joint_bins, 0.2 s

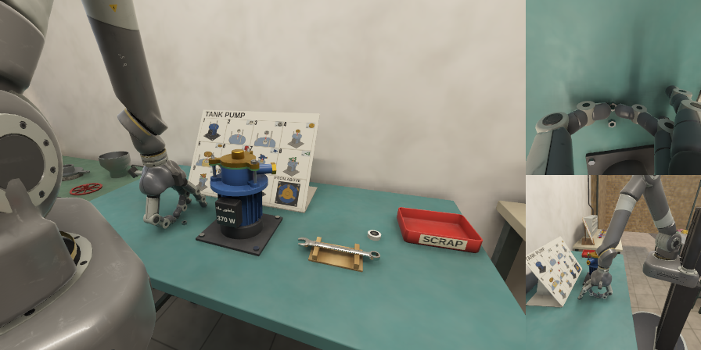R joints -44 30 6 128 -31 19 49, 366 327 8, 14 5 -99, 93 34 15, 5, tips 0 -16 158, 30 95 176, 0 12 161, -30 95 176. Torso joints 732. Camera 104 -285 371, 66 66 -36, 70 -71 -2

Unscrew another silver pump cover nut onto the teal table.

128 128 128 128 128 128 128 0 128 125 130 128 128 128 128 132 131 128 128 128 128
